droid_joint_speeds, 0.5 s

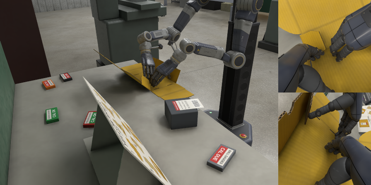R joints 4 45 -35 56 54 -67 -69, 587 11 814, 22 1 -98, 9 100 3, 96, tips 13 -10 124, 20 102 125, 4 100 125, -12 102 122, -28 99 105. L joints 12 20 -21 89 13 -67 22, 557 107 828, 3 -34 -94, -100 -9 0, 96, tips 15 12 123, 21 -107 124, 4 -106 125, -13 -107 122, -28 -105 102. Torso joints 573. Base. Camera 1119 1177 1380, -33 -82 -46, -91 40 -6

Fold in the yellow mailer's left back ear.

[0.00, 0.00, 0.00, 0.00, 0.00, 0.00, 0.00, 0.16, 0.000, 0.006, 0.000, 0.000, -0.003, 0.001, 0.000, -0.002, 0.000, 0.000, 0.000, 0.000, 0.000, 0.000, 0.000, 0.20, -0.01, 0.10, 0.05, 0.17, -0.09, -0.29, 0.00, 0.000, 0.000, 0.000, -0.003, 0.003, 0.002, 0.000, 0.000, 0.000, 0.000, 0.000, 0.000, 0.000, 0.000, 0.000, 0.000, 0.000, 0.000, 0.000]
